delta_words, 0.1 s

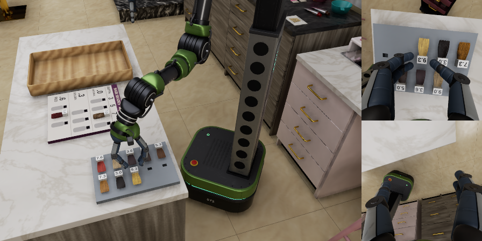R -277 747 1748, -2 100 0, -10 0 99, 126, tips 0 -75 146, 12 74 147, -12 74 147. L -158 779 673, 14 95 -27, -95 5 -30, 32, tips 0 25 145, 12 -24 146, -12 -24 147. Base. Camera 845, 0 67 75, 100 0 0

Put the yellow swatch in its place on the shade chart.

R right 0 L down 5 away 1 tipaway 0 open 1t500500500i500501500m500500500 B500500500
